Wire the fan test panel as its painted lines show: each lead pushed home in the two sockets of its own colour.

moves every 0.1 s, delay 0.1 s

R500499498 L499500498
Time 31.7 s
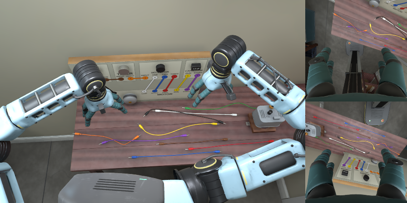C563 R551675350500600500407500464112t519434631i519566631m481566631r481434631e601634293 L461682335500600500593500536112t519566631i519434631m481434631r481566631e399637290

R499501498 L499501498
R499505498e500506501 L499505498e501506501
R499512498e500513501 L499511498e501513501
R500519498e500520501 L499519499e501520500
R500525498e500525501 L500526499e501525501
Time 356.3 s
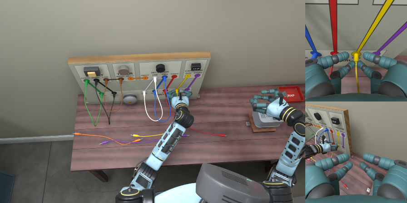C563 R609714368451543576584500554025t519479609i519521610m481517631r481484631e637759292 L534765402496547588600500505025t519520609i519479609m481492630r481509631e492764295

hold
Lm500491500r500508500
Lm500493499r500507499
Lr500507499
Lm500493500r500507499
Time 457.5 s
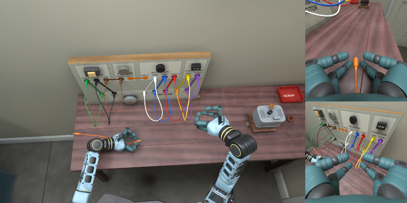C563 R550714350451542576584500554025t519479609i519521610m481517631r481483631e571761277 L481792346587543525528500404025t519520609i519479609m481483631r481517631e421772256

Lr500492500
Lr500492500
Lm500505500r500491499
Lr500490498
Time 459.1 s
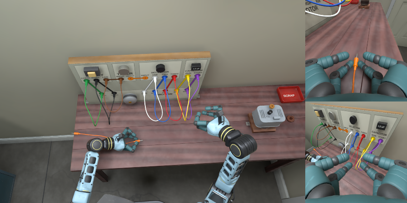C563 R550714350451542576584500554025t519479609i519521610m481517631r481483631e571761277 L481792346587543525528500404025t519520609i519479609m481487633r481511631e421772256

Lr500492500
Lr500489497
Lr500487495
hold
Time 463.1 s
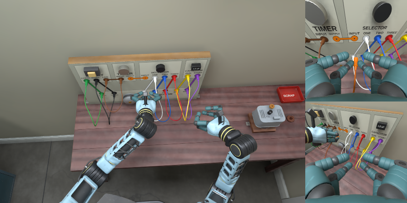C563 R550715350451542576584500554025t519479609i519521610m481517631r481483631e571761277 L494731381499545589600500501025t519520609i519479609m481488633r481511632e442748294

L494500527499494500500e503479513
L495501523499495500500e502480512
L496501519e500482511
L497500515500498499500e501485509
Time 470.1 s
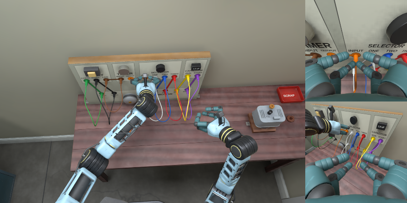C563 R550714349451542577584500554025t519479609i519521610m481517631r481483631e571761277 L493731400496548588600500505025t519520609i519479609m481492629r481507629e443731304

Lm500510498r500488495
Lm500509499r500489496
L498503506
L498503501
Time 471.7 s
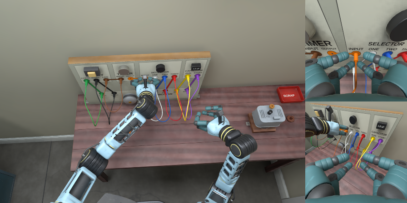C563 R550715350451542576584500554025t519479609i519521610m481517631r481483631e571761277 L493732399496547588600500505025t519520609i519479609m481488629r481511629e442734303

Lm500495502r500507501
Lm500499502r500504502
hold
Lr500500501
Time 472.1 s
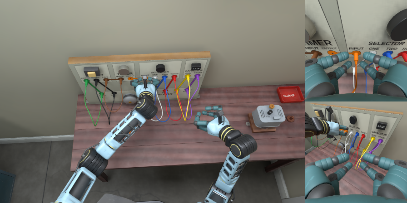C563 R550714350451542576584500554025t519479609i519521610m481517631r481483631e571761277 L493732399496547588600500505025t519520609i519479609m481482631r481517630e442734303

hold
hold
R491506499498492498500e512496496 L497491486
R483513499495484496500e517492497 L494481473500501500500e488508500
R474521499493476494500e520489498 L484473463501504500500e476514499
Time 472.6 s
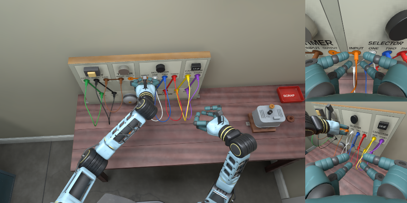C563 R549715350449543574582500557025t519479609i519521610m481517631r481483631e572760276 L493731397496547588600500505025t519520609i519479609m481483631r481517631e442734303

R468527498492470492500e522486500 L472470459501507500500
R463531497492467491500e518485505 L457473461500510500500
R459534496492466489500e513486510 L447478465500512500500
R457536494493466489500e513483512 L440483470500513501500
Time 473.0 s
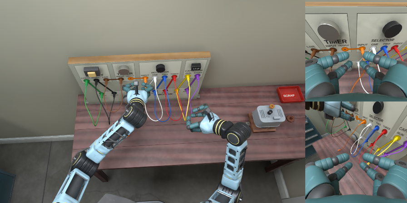C563 R539725349433554550560500580025t519479609i519521610m481517631r481483631e579757276 L484722385503546589600499497025t519520609i519479609m481483631r481517631e432740302

R455537493494466488500e507484516 L436486473501514501500
R453539492495466488500e500486521 L435489475501514501500
R451540492497466487500e497484525 L435491475501514500500
R449541491498465487500e490486529 L435493474501513500500
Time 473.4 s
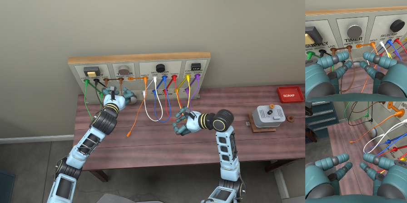C563 R524737347427566520526500597025t519479609i519521610m481517631r481483631e581752281 L465718377517546587598500481025t519520609i519479609m481483631r481517631e414746297

R447541491499466486500e482488531 L435494473501513500500
R446541490501466486500e478488533 L435495471501512500500
R444541490502467487500e471489533 L436495470501511501500
R444540490503468487500 L437495468501510501500
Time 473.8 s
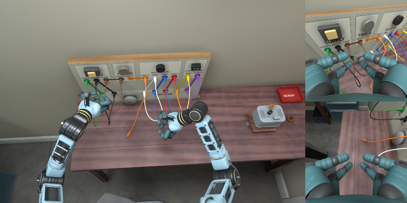C563 R507751344436576492488500599025t519479609i519521610m481517631r481483631e577748290 L445716369529545585595499468025t519520609i519479609m481483631r481517631e397750288

R444540491504469488500 L438496466501509500500
R443539492506469488500 L439496464501508500500
R443538494507470489500 L441496462501507500500
R443537496508470490500 L443497459501506500500e484508459
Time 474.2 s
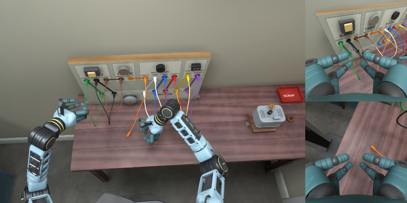C563 R490764342452584476455501589025t519479609i519521610m481517631r481483631e565746300 L425715359537543582591500459025t519520609i519479609m481483631r481517631e385752274

R444537500508472491500 L446497458501504500500e491510463
R446538507508473492500 L456498463e496509470
R451537514508476493500 L467498470e498507478
R464530519507482495500 L480499480500500500500e499504486
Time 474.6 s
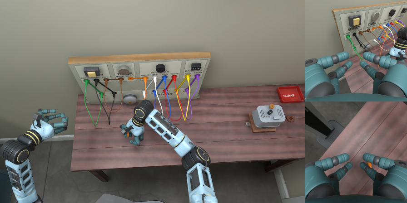C563 R472777342470590469430501571025t519479609i519521610m481517631r481483631e546742307 L408715347541542581589500455025t519520609i519479609m481483631r481517631e381755262

R478522520506488497500 L490499488
R490513516
R497507510
R499502505
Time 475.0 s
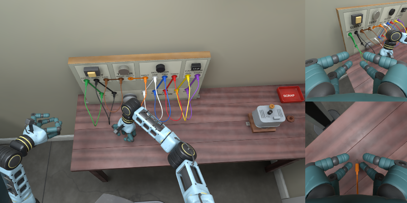C563 R465784348477593470421500561025t519479609i519521610m481517631r481483631e532736310 L404715343541542581589500455025t519520609i519479609m481483631r481517631e380756258

hold
hold
hold
hold
L501499499
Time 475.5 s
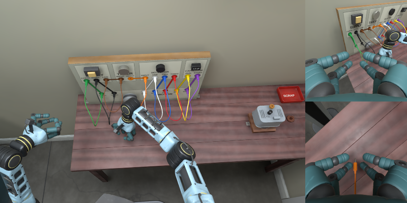C563 R465784350477593471421500561025t519479609i519521610m481517631r481483631e530735310 L404715343541542581589500455025t519520609i519479609m481483631r481517631e380756258

hold
hold
L502499499
R502499499
L503499499
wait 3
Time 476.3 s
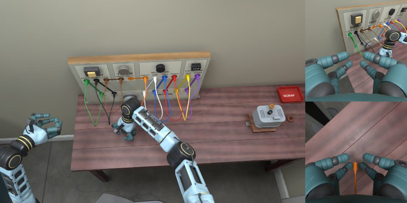C563 R465784350477593471421500561025t519479609i519521610m481517631r481483631e531736310 L405714343541542581589500455025t519520609i519479609m481483631r481517631e380756258

R505506501 L501499498
R508512503500501499500
R509516505
R509516506
R507513506
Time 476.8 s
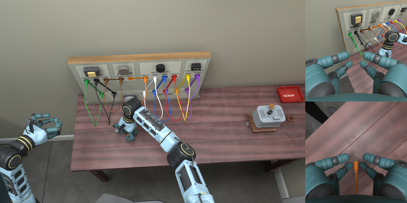C563 R467787351478593471421500561025t519479609i519521610m481517631r481483631e531736310 L405714343541542581589500455025t519520609i519479609m481483631r481517631e380756258

R505510504
hold
hold
hold
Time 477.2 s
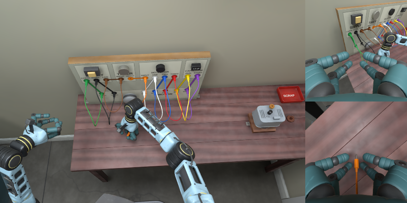C563 R468791352478593471421501562025t519479609i519521610m481517631r481483631e530736310 L405714343541542581589500455025t519520609i519479609m481483631r481517631e380756258

hold
Rm500493500r500508500
hold
hold
Rm500495500r500504500
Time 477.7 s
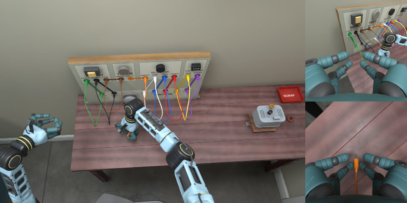C563 R468791352478593471421500562025t519479609i519521610m481513632r481487631e530736310 L405714343541542581589500455025t519520609i519479609m481483631r481517631e380756258

Rm500492498r500507499
Rm500489497r500509498
Rm500487495r500511496
Rm500485494r500513494
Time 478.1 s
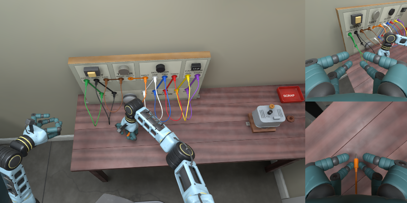C563 R468791352478593471421500562025t519479609i519521610m481512632r481488633e530736310 L405714343541542581589500455025t519520609i519479609m481483631r481517631e380756258

hold
hold
R504484497500502501500
R507467495499505501500
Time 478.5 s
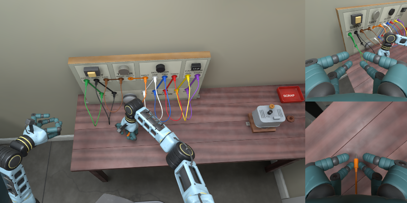C563 R468791352478593471421500562025t519479609i519521610m481511632r481488632e530736310 L405714343541542581589500455025t519520609i519479609m481483631r481517631e380756258

R514451491498510502500
R518446488497515503500
R516459490498513502500
R511476493
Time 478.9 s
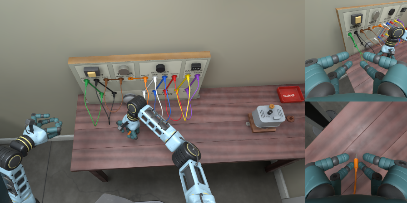C563 R471779351474592472427500568025t519479609i519521610m481511632r481488632e538737310 L405714343541542581589500455025t519520609i519479609m481483631r481517631e380756258

hold
R502496498
hold
hold
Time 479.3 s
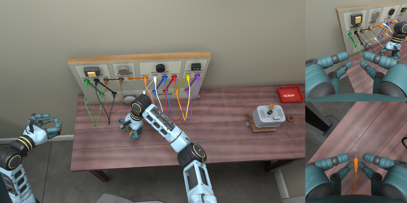C563 R473773349471592473432500573025t519479609i519521610m481511632r481488632e542738310 L405714343541542581589500455025t519520609i519479609m481483631r481517631e380756258

R507485496498508502500
R513472494497515503500
R517463494497521504500e529501498
R518462495497523504500e533496499
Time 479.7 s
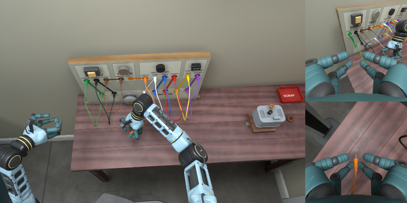C563 R475768348467591475439500580025t519479609i519521610m481511632r481488632e547739309 L405714343541542581589500455025t519520609i519479609m481483631r481517631e380756258

R516463496497524505500e531495499
R514465498497524505500e526496497
R513467500497524505500
R512468502498524506500
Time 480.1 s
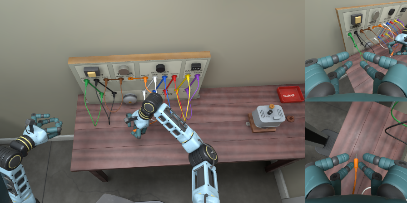C563 R479758348458589481460500591025t519479609i519521610m481511632r481488632e554738309 L405714343541542581589500455025t519520609i519479609m481483631r481517631e380756258

R511470504498524506500
R509472506499524506500
R508473508499525506500
R506474508499525506500
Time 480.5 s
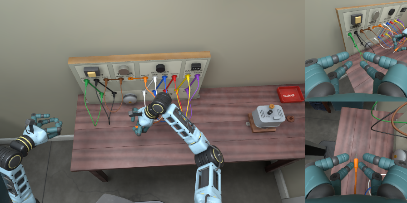C563 R482748349449585493485500599025t519479609i519521610m481511632r481488632e560738307 L405714343541542581589500455025t519520609i519479609m481483631r481517631e380756258

R506475510500525506500
R505476511501524505500
R504477512501524505500
R502478513501524506500
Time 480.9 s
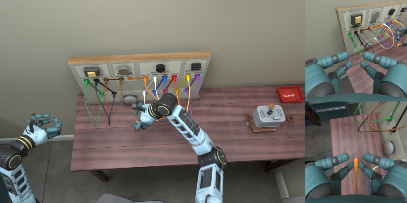C563 R484740353443582507513500599025t519479609i519521610m481511632r481488632e562738306 L405714343541542581589500455025t519520609i519479609m481483631r481517631e380756258

R501480514502524506500
R501481515502524506500
R500482516503525505500
R499483517503525505500
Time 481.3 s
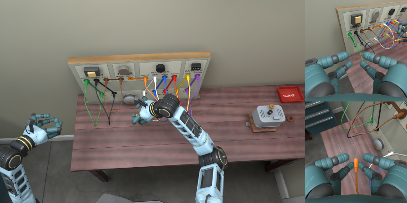C563 R484733358443578524539500592025t519479609i519521610m481511632r481488632e563737307 L405714343541542581589500455025t519520609i519479609m481483631r481517631e380756258

R497485518504525505500
R496486518504524505500
R496488519504524505500
R496490520505524505500
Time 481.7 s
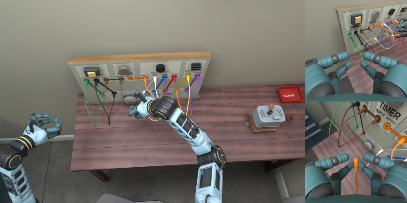C563 R484728364448574541562500578025t519479609i519521610m481511632r481488632e561736308 L405714343541542581589500455025t519520609i519479609m481483631r481517631e380756258

R495492521505524504500
R494494522506525504500
R493496522506525503500
R492499523506525503500
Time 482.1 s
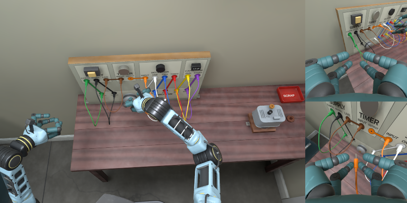C563 R482726372458570558581500559025t519479609i519521610m481511632r481488632e556735310 L405714343541542581589500455025t519520609i519479609m481483631r481517631e380756258

R491502524506524503500
R490506526507524503500
R490511529507524502500
R489514531507524502500
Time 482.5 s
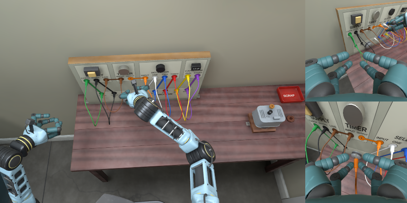C563 R480726380473565571594500535025t519479609i519521610m481511632r481488632e549734311 L405714343541542581589500455025t519520609i519479609m481483631r481517631e380756258

R491515530507520501500
R493513527506515500500
R496510521504510500500
R498507514
